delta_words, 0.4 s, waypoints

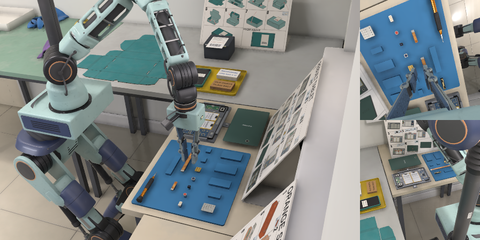R -33 805 969, 0 100 0, -90 0 43, 20. Base. Camera 1642, -4 57 82, 100 8 0

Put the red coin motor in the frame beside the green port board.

R left 16 down 13 near 121 cw 1 B500500500
